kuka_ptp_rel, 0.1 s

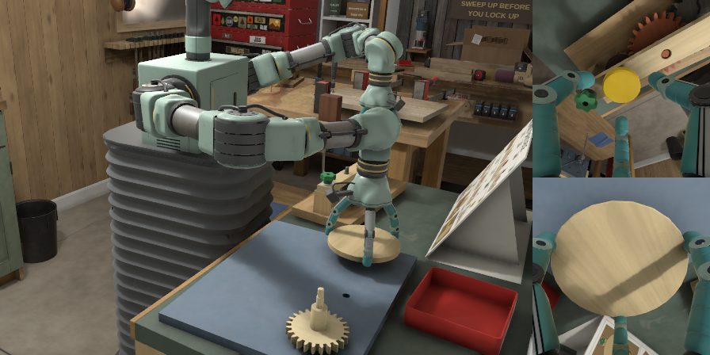R joints 96 37 -95 92 -119 106 92, 540 -206 57, 0 0 -100, -32 95 0, 142, tips 0 -81 146, 69 38 147, -68 38 147. L joints 113 41 -99 108 -107 110 -71, 458 190 161, 0 0 -100, -20 -98 0, 70, tips 0 43 147, 37 -21 147, -37 -21 147. Torso joints 332. Base. Camera 732 -1208 565, -36 86 -35, 92 40 4

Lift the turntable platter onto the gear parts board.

R: PTP_REL {A1 -0.20, A2 -0.05, A3 0.01, A4 0.04, A5 -0.09, A6 -0.16, A7 0.17}
R: GRIP(127.6)
R: SET_thumb({thumb_x 0.0, thumb_y -7.0, thumb_z -1.0})
R: SET_index({index_x 11.1, index_y 6.6, index_z 1.0})
R: SET_middle({middle_x -10.3, middle_y 6.7, middle_z 1.0})
L: PTP_REL {A1 -0.85, A2 0.07, A3 -0.09, A4 0.39, A5 -0.45, A6 -0.74, A7 0.64}
L: GRIP(69.9)
